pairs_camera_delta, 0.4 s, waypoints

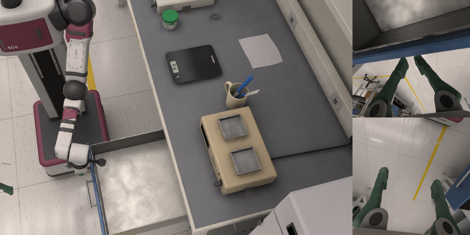R -631 265 1320, -4 47 88, 96 -21 16, 100. L -385 202 1525, -23 36 90, 24 92 -31, 16. Camera 1530, 4 -47 -88

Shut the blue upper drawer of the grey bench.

R: position x=+0 y=+0 z=+0 | L: position x=+14 y=-3 z=+2 rotation rx=+0.1 ry=+0.0 rz=+0.0
